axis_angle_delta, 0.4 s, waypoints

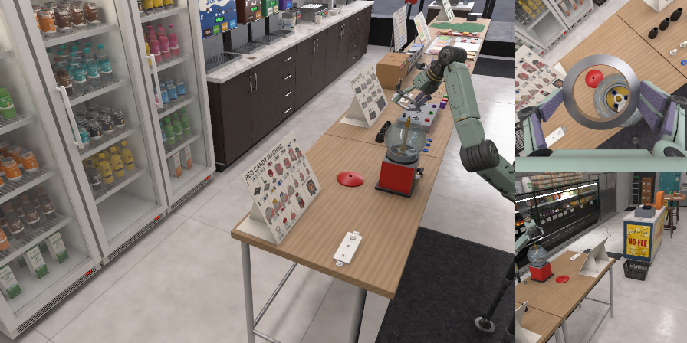R 706 -15 410, 52 -18 -83, -60 -77 -21, 113. Base. Camera 496 1521 998, 43 -73 -53, -87 -50 -3

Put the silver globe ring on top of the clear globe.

position: 0.0 -0.1 0.0; rotation: 0.93 0.24 0.27 0.1; gripper: 10.1
base: -0.7 1.8 0.0
